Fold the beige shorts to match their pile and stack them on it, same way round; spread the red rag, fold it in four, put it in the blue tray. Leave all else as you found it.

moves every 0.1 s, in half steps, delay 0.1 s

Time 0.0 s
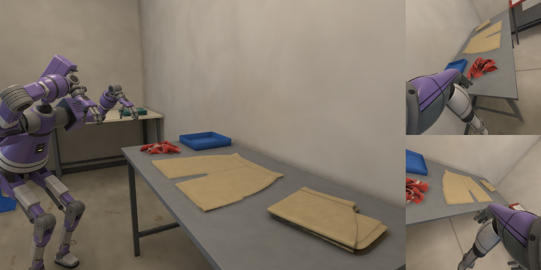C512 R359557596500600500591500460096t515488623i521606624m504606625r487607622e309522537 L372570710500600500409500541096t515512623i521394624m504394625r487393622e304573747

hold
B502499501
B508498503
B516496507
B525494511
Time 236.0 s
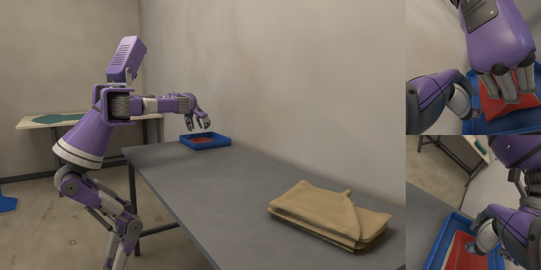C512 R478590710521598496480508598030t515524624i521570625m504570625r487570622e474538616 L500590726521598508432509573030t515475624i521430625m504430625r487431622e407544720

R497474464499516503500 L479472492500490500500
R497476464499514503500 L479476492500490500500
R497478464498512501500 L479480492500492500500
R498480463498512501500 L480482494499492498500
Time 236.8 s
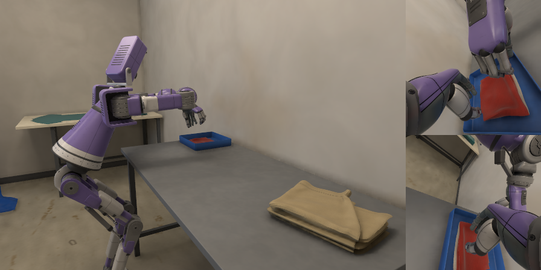C512 R477581695518598492498508600030t515524624i521570625m504570625r487570622e481531602 L492581723520597510423509564030t515475624i521430625m504430625r487431622e393541728

L496498500
R500500500
hold
hold
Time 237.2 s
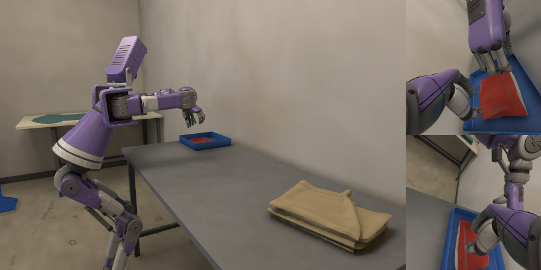C512 R476581694517598492499508600030t515524624i521570625m504570625r487570622e482530600 L491581723520597511423509563030t515475624i521430625m504430625r487431622e392540729

hold
hold
L502500499
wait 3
R502500485500504500500t500493500i500506500m500506500r500506500 L492496498t500507500i500494500m500494500r500493500
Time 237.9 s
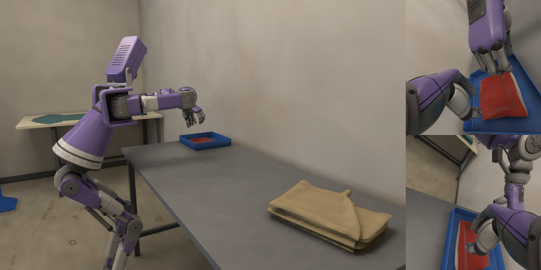C512 R476581694517598492499508600030t515524624i521570625m504570625r487570622e482530600 L491581723520597511423509563030t515475624i521430625m504430625r487431622e392540729

R503498470501508502500t500488500i500512500m500512500r500512500 L482494494497500499500t500512500i500488500m500488500r500488500
R502494458501510502500t500483500i500516500m500516500r500516500 L479492492t500517500i500484500m500484500r500486500
R502494454502510503500t500482500i500518500m500518500r500516500 L477492493496500500500t500518500i500482500m500482500r500484500
R504496450502512503500t500481500i500517500m500518500r500517500 L474490493494502499500t500519500i500482500m500482500r500482499
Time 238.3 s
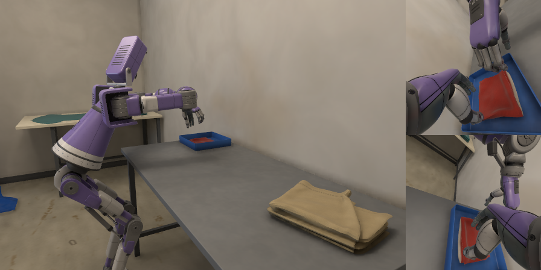C512 R477580688516598492505507600057t515511624i521583625m504583625r487584622e484530595 L488580722520597509423510563057t515489624i521417625m504417625r487418622e389540730

R506496445502512503500t500482500i500518500m500518500r500518500 L470490493t500518500i500484500m500482500r500480499
R504494441502514503500t500485499i500513499m500514500r500512500 L469488491496500498500t500515499i500489500m500485500r500487500
R506492437502514503500i500508499r500509499e509488438 L468488490494500499500i500492499m500491500r500492500
R506494433502516503500e507490435 L463488490494502499500r500496500
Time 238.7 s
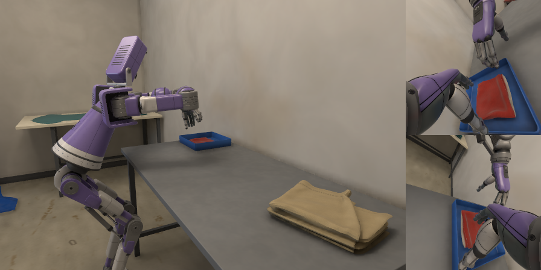C512 R477579678514599493512505599096t515491624i521603625m504603626r487602622e486529584 L482578720522597507423513563096t515509624i521398625m504397626r487398622e382540732

R504494431502516503500 L463488490494502499500
R505494429502516503500m500501500 L463486490494500499500
R505492429501516506500 L463486490493500500500
R507492428501518506500 L462486488493502500500
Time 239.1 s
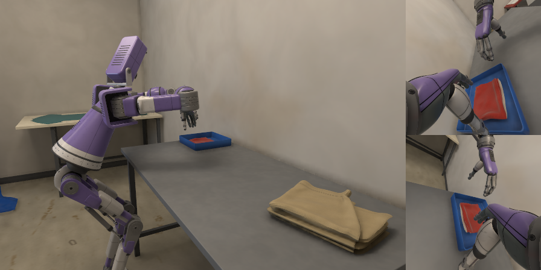C512 R478578662510599494525503597096t515488623i521606624m504606626r487606621e487529570 L474574718523597503424516563096t515512623i521394624m504394626r487394622e374540733

R506492426502518503500 L460486489494502499500
R504494427502516503500e486496429 L460486489494500499500
R504494427502516503500e482496429 L460488489494500499500
R505494429503518505500e478498427 L463488490494502499500
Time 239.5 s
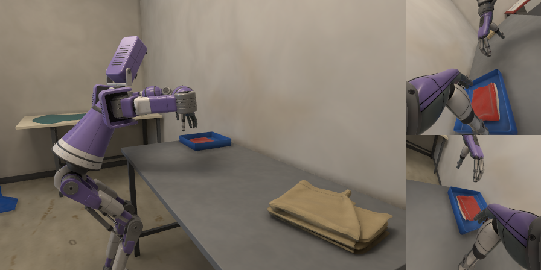C512 R479576646507600495537502593096t515488623i521606624m504606626r487606621e485529554 L466572715524597498424520562096t515512623i521394624m504394626r487394622e366540734

R506492430503516505500 L465486489494502499500
R506494433502516503500 L465488489493502500500
R505494436502514503500 L466488491493500500500
R504494439502514503500 L467490492494500499500
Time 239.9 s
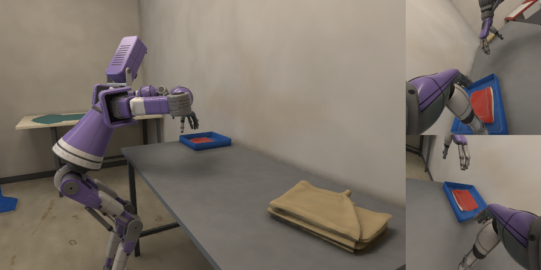C512 R480575632504600497547501588096t515488623i521606624m504606626r487606621e480529539 L458569713525597494425523562096t515512623i521394624m504394626r487394622e358539734

R504494441502514503500 L469490491496500498500
R504494446502514503500 L471490492496502498500
R504496450500512504500 L475490494496502500500
R504496457499510503500 L480492494496500500500
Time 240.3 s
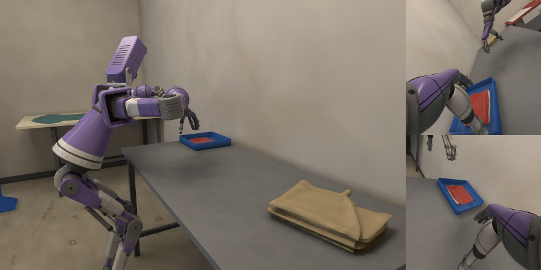C512 R481573620501600499556500583096t515488623i521606624m504606626r487606621e473531526 L452567711526596491426526562096t515512623i521394624m504394626r487394622e351538733

R504496465501508502500 L482494494
R502498480 L489496497497500499500
R500500493 L496498500
hold
